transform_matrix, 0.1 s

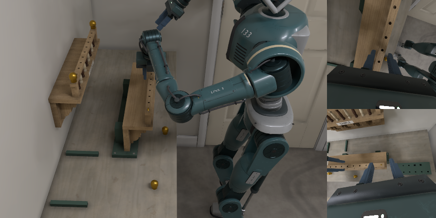R 427 -270 360, 64 11 -76, 16 -99 -1, 44. L 451 -39 248, 3 -26 -97, -100 -6 -1, 34. Base. Camera 376 1170 1094, 1 -77 -64, -100 -3 2
right matrix: 0.751 0.163 0.640 0.427 0.120 -0.987 0.110 -0.270 0.650 -0.006 -0.760 0.360; gripper: 0.044
left matrix: 0.054 -0.998 0.028 0.451 -0.964 -0.059 -0.259 -0.039 0.260 -0.013 -0.965 0.248; gripper: 0.034
base: 0.000 0.000 0.000

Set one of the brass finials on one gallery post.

right matrix: 0.796 0.145 0.587 0.420 0.110 -0.989 0.095 -0.230 0.595 -0.011 -0.804 0.323
left matrix: 0.192 -0.978 0.079 0.451 -0.949 -0.206 -0.240 -0.009 0.251 -0.029 -0.968 0.257
